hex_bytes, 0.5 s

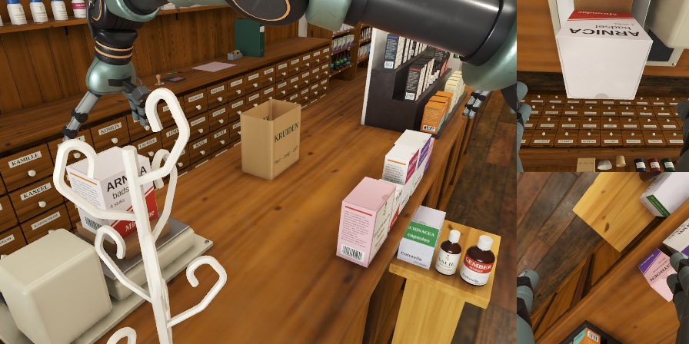R 679 362 1049, 0 100 0, -98 0 -19, 126, tips 0 -75 146, 12 74 147, -12 74 147. L -294 262 677, -31 94 16, -56 -4 -83, 126, tips 0 82 141, 12 -80 143, -12 -80 143. Camera 584, 0 47 88, 100 1 0

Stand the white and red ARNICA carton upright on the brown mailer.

8007FF8008008008000008008008008008008008008008007D68026ED800800800004800800800800800800800800800
